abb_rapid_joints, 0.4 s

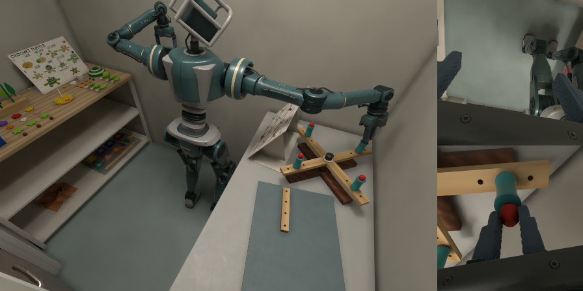R joints 83 102 -85 52 -101 87 -102, 149 -817 189, -15 -18 -97, 79 -61 -1, 21. L joints 156 85 -121 125 -65 115 -136, 284 362 351, 1 0 -100, -1 -100 0, 110. Torso joints 432. Base. Camera -791 -522 865, 63 31 -71, 44 -90 0
T_ROB_R: MoveAbsJ [82.7,102.5,-85.2,52.4,-100.8,86.6,-101.6], vmax, fine, tool0;
T_ROB_R: g_MoveTo 21.0;
T_ROB_L: MoveAbsJ [156.5,84.6,-121.3,124.8,-64.6,114.8,-136.4], vmax, fine, tool0;
T_ROB_L: g_MoveTo 110.0;
Set_torso [431.6];
Set_base [0.0,0.0,0.0];

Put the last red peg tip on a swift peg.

T_ROB_R: MoveAbsJ [81.7,98.4,-86.8,45.7,-99.2,86.9,-104.4], vmax, fine, tool0;
T_ROB_R: g_MoveTo 12.0;
T_ROB_L: MoveAbsJ [156.5,84.5,-121.3,124.8,-64.5,114.7,-136.3], vmax, fine, tool0;
Set_base [-0.1,0.0,0.0];
